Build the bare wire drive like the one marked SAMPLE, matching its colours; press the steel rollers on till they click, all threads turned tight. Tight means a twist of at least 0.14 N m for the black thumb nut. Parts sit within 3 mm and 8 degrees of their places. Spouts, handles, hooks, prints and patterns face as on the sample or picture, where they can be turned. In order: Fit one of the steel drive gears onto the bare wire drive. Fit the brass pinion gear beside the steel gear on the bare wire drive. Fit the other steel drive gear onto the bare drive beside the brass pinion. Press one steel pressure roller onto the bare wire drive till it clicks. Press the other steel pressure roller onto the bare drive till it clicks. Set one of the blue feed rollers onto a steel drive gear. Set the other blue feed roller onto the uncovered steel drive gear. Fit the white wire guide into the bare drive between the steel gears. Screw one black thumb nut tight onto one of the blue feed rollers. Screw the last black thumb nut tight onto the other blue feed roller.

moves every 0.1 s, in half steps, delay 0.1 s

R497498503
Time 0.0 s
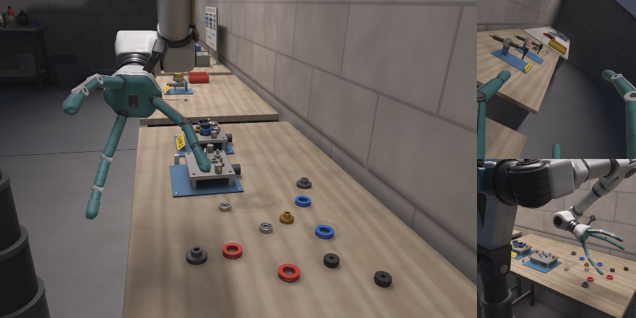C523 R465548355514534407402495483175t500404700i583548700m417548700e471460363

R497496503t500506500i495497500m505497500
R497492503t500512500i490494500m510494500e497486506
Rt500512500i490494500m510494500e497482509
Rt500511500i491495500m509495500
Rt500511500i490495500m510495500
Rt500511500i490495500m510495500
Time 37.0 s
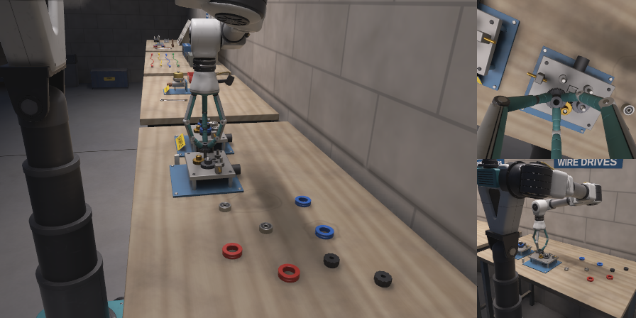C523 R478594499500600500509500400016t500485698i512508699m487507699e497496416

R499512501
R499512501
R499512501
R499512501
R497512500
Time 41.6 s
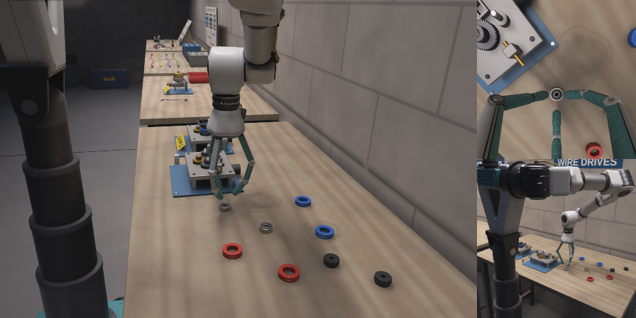C523 R493605449500600500557500418033t500477699i520511699m480512699e495480377

hold
R499508501t500496500i503502500m497501500
R499520501
R499536501e497538497
R499544501e494554495
R496542502e494550495
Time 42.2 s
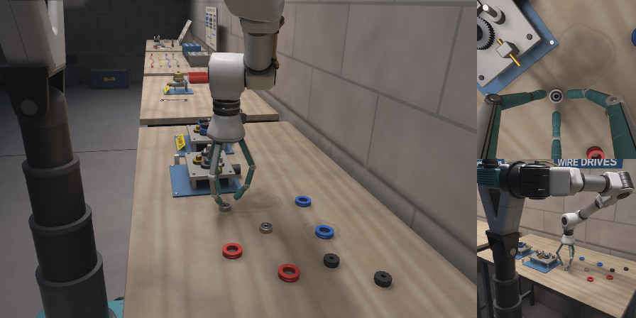C523 R494609449500600500557500418040t500473699i522513699m478513699e495482377

R497534500e496534496
R499520501e497520497
hold
hold
hold
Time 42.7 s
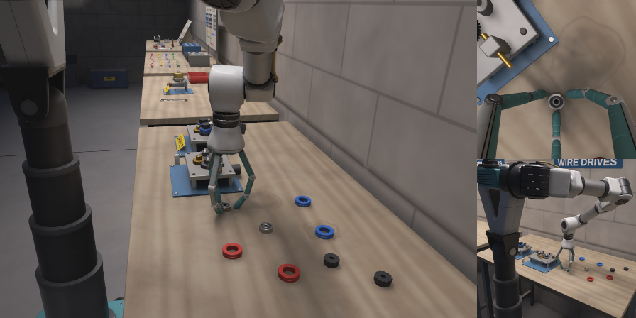C523 R494614449500600500557500418040t500473699i522513699m477513699e494489377

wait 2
Rt500502500i498499500m502499500
Rt500505500i496498500m504498500
hold
Rt500504500i496498500m504498500
Rt500504500i496498500m503498500
Rt500504500i496498500m503498500
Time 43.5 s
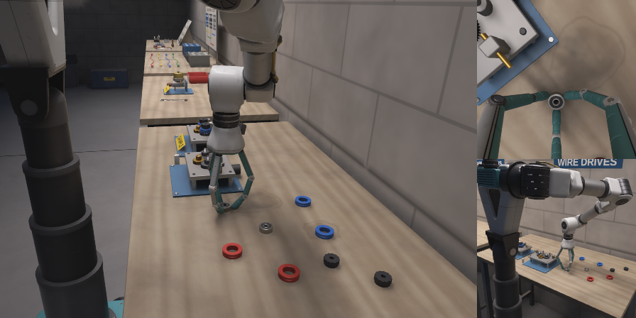C523 R494614449500600500557500418028t500479699i517511699m482510699e494489377

Rt500499500i501500500m504498500
Rt500503499i496497499m504498499
Rt500509497i489493496m511494496
Rt500513496i484491494m513492495
R497496500t500510497i488493496m510494496
R497484500i488494496m511493496
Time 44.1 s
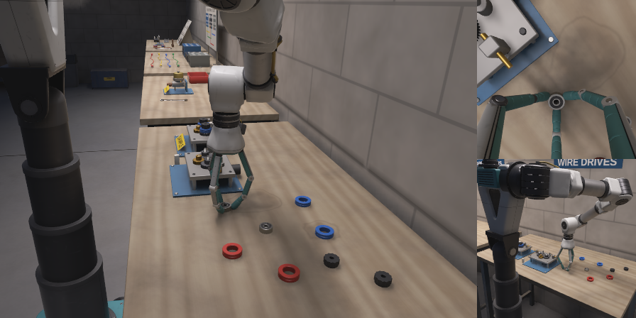C523 R494614449500600500557500418025t500481699i516509699m484509699e494489377

R497468503500498500500
R496442507500494500500i488493496
R495420514500490500500m512492496
R494402536499486499500i487493495m513492495
R489396561500482500500t500510497
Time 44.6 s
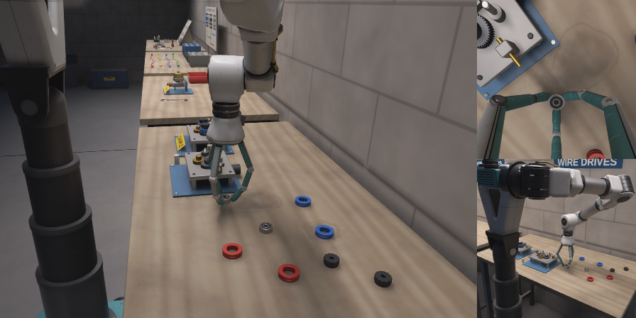C523 R493605450500600501559501420025t500481699i516510699m484509699e494483376

R486408588500478500500
R483428610499476501500t500512497i485492495m515491494e521468586
R480448624499474501500t500512496i484491494m517490493
R481458632500474500500
R479466637500474500500
